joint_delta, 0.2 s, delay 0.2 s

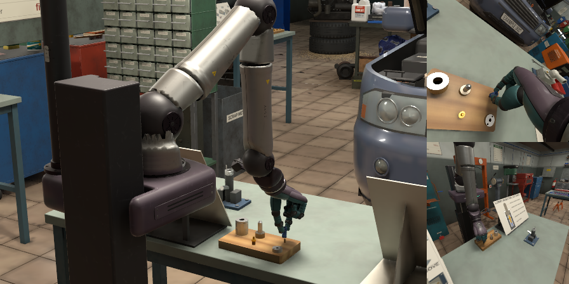R joints 9 56 -1 123 -2 -36 1, 470 -57 905, 0 0 -100, 99 -15 0, 1, tips 15 34 124, 16 56 126, 7 44 64, -9 41 57, -21 40 51. Torso joints 853. Base. Camera -969 -989 1619, 75 61 -27, 63 -78 -2

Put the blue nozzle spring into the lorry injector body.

R397429509487563554473499t500504499i501495498m500500503r499501502l500501501
